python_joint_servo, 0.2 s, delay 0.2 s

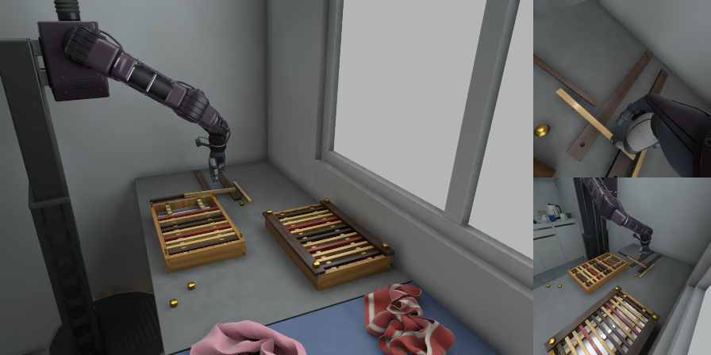R joints 57 26 -96 73 72 -54 -27, 448 -91 68, -12 -43 -89, 17 88 -45, 6, tips 13 28 104, 18 57 105, 5 37 55, -8 34 50, -18 32 45. Torso joints 850. Base. Camera -52 -1330 614, 47 80 -38, 86 -51 -1
arm.servo_j([0.987, 0.455, -1.668, 1.275, 1.251, -0.949, -0.470])
arm.gripper.move(0.006)
arm.move_thumb(0.013, 0.028, 0.104)
arm.move_index(0.018, 0.057, 0.105)
arm.move_middle(0.005, 0.037, 0.055)
arm.move_ring(-0.008, 0.034, 0.050)
arm.move_little(-0.018, 0.032, 0.045)
torso.move(0.850)
base.move(0.000, 0.000, 0.000)

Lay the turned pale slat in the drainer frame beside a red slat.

arm.servo_j([0.989, 0.518, -1.647, 1.362, 1.259, -0.925, -0.469])
arm.gripper.move(0.013)
arm.move_thumb(0.013, 0.021, 0.104)
arm.move_index(0.014, 0.058, 0.105)
arm.move_middle(0.005, 0.037, 0.062)
arm.move_ring(-0.008, 0.034, 0.056)
arm.move_little(-0.018, 0.033, 0.049)
